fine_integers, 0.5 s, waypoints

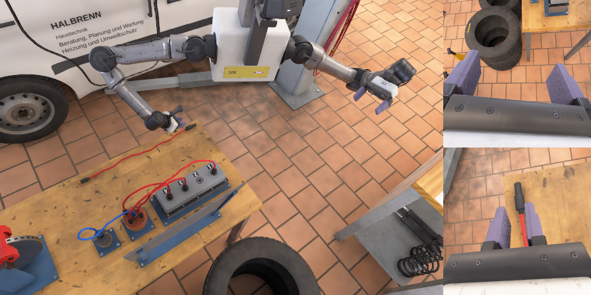R 165 -304 94, -38 69 -61, 87 48 0, 23. L 387 411 476, 45 -71 -55, -89 -36 -27, 94. Camera 1041 -337 1263, -52 16 -84, 12 99 11
16479,-30409,9362,-11649,-19790,-5709,2313,38727,41138,47587,19770,-15553,12798,9400

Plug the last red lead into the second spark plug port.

14669,-27046,3075,-11647,-19782,-5717,3513,38733,41198,47614,19767,-15562,12792,9400
